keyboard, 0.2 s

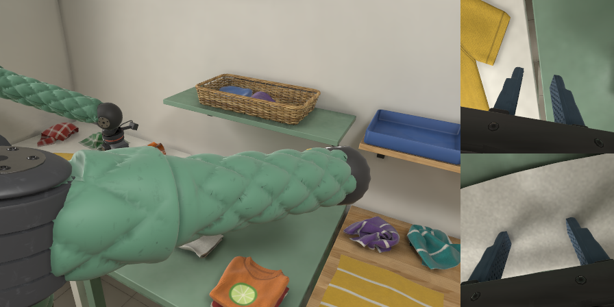R -140 735 859, 4 100 7, 88 0 -48, 69. L -363 616 1045, 7 99 12, 64 5 -77, 34. Base. Camera 1558, 1 46 89, 100 -3 0

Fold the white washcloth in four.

R> f3
